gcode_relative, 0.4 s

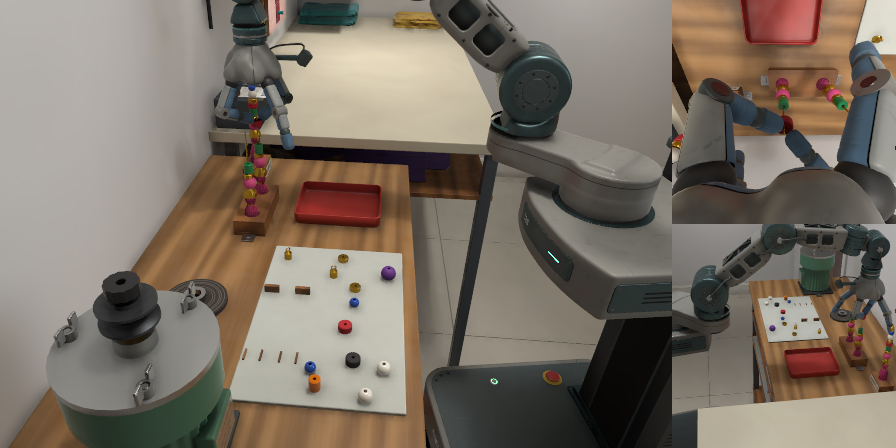R 633 -249 171, -1 2 -100, 82 58 0, 11, tips 0 -14 127, 101 0 153, 0 15 127, -102 0 153. Base. Camera 571 719 555, -8 -84 -53, -100 9 1

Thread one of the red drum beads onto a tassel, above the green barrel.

G91 G1 X0.2 Y-0.2 Z-30.7 A0.0 B0.0 C0.0 S0.0
